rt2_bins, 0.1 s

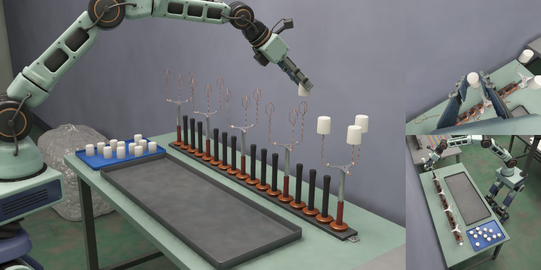R 725 -418 381, 60 -36 -71, -52 -86 0, 32. Base. Camera -505 -1156 696, 70 64 -32, 67 -74 -2

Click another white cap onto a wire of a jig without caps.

0 129 129 122 128 128 128 255 128 128 128
